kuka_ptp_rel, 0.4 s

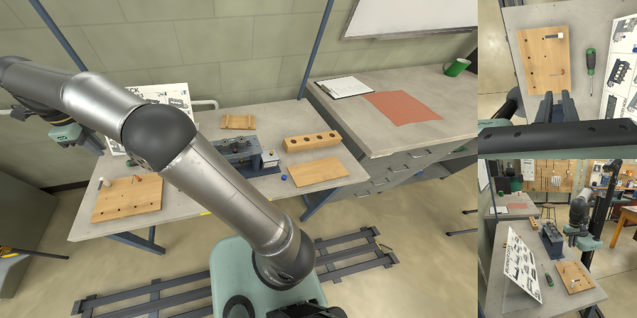R joints -54 37 -3 57 2 86 141, 418 494 248, 0 0 -100, 100 1 0, 15. Torso joints 431. Base. Camera 6 135 634, 59 -12 -80, -20 -98 0

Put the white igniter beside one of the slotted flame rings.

PTP_REL {A1 0.06, A2 0.08, A3 0.01, A4 -0.10, A5 0.03, A6 0.04, A7 -0.05}
SET_base({forward -0.9, left 104.0, turn_left 0.03})
